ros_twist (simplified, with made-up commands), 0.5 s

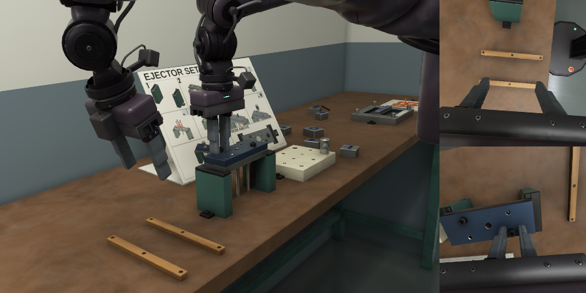R 525 34 129, 0 0 -100, 9 100 0, 19. L 482 264 164, 0 -34 -94, -100 0 0, 75. Base. Camera -15 655 375, 63 -72 -29, -76 -65 -4

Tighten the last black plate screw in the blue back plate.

right_twist: {linear: {x: 0.000, y: 0.000, z: 0.001}, angular: {x: -0.01, y: 0.01, z: 1.85}}
right_gripper: {position: 0.019}
left_twist: {linear: {x: 0.000, y: 0.000, z: 0.000}, angular: {x: 0.00, y: 0.00, z: 0.00}}
left_gripper: {position: 0.075}
cmd_vel: {linear: {x: 0.000, y: 0.000}, angular: {z: 0.000}}
